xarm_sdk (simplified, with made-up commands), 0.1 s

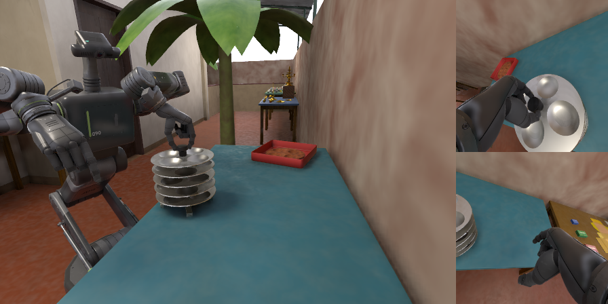R 590 -293 213, 0 21 -98, 100 0 0, 56, tips 15 -1 124, 15 95 125, 6 44 74, -10 40 66, -22 39 59. L 589 -5 203, 0 0 -100, -54 -84 0, 16, tips 15 -26 124, 15 -70 125, 6 -43 72, -10 -40 64, -21 -39 58. Base. Camera 1155 -503 407, -58 76 -30, 80 60 -3
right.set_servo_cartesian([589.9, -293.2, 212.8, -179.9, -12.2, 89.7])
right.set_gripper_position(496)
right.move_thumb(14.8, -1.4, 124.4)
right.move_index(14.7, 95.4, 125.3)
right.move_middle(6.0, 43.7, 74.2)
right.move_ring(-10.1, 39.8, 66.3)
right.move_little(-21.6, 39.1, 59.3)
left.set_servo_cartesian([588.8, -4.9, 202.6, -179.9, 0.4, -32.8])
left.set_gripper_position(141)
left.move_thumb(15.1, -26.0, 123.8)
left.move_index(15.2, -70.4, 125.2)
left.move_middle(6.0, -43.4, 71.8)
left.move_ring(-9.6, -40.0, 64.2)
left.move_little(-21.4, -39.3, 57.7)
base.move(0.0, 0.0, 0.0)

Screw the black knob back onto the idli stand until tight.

right.set_servo_cartesian([589.7, -292.6, 213.0, -179.9, -12.1, 89.7])
right.set_gripper_position(493)
right.move_thumb(14.8, -1.6, 124.3)
right.move_index(14.2, 94.7, 125.3)
right.move_middle(6.0, 43.7, 74.3)
right.move_ring(-10.2, 39.8, 65.9)
right.move_little(-21.4, 39.1, 58.7)
left.set_servo_cartesian([588.5, -5.0, 202.7, -179.9, 0.4, -59.8])
left.set_gripper_position(8)
left.move_thumb(17.1, -44.0, 118.8)
left.move_index(18.2, -49.4, 119.2)
left.move_middle(6.0, -43.4, 68.8)
left.move_ring(-9.6, -40.0, 61.3)
left.move_little(-20.4, -40.3, 54.7)
